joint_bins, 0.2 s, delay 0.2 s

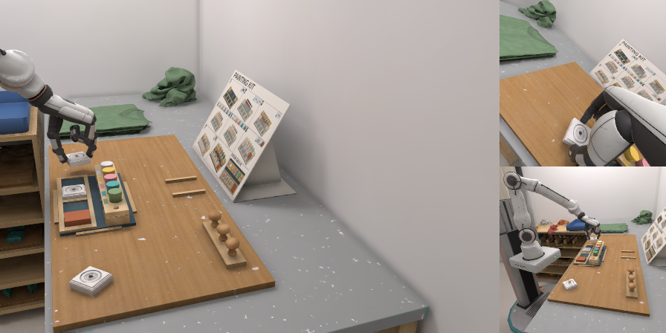R joints -40 -6 131 -27 23 25, 442 317 875, 0 1 -100, 88 47 0, 32, tips 22 29 177, 21 102 178, 9 64 90, -14 60 80, -31 59 72. Torso joints 391. Base. Camera 733 -1030 1416, 14 91 -40, 99 -14 4

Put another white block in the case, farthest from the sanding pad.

137 119 140 110 130 153 33 128 128 128 128 128 128 128 128 128 128 128 128 128 128 128 128 128 128 128
